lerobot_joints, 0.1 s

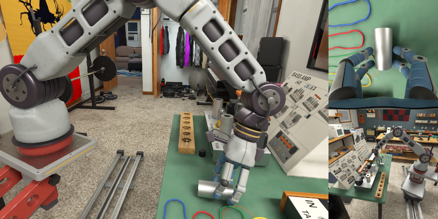R joints 74 49 89 -12 58 -82, 401 -556 27, -24 19 -95, 94 29 -18, 44, tips 18 -29 147, 18 31 147, -18 31 147, -18 -30 147. Torso joints 385. Camera -29 -609 391, 83 44 -34, 47 -88 1
{"j1.pos": 74.2, "j2.pos": 48.6, "j3.pos": 88.8, "j4.pos": -12.2, "j5.pos": 58.0, "j6.pos": -82.2, "grip.pos": 35, "thumb_x.pos": 18.1, "thumb_y.pos": -29.4, "thumb_z.pos": 146.8, "index_x.pos": 18.4, "index_y.pos": 30.5, "index_z.pos": 147.0, "middle_x.pos": -18.4, "middle_y.pos": 30.5, "middle_z.pos": 146.6, "ring_x.pos": -18.4, "ring_y.pos": -30.1, "ring_z.pos": 146.9, "t1.pos": 385.5}

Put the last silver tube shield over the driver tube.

{"j1.pos": 74.2, "j2.pos": 48.6, "j3.pos": 88.8, "j4.pos": -12.2, "j5.pos": 58.0, "j6.pos": -82.2, "grip.pos": 26, "thumb_x.pos": 18.1, "thumb_y.pos": -23.4, "thumb_z.pos": 146.8, "index_x.pos": 18.4, "index_y.pos": 24.5, "index_z.pos": 147.0, "middle_x.pos": -18.4, "middle_y.pos": 25.5, "middle_z.pos": 146.6, "ring_x.pos": -18.4, "ring_y.pos": -24.1, "ring_z.pos": 146.9, "t1.pos": 385.5}
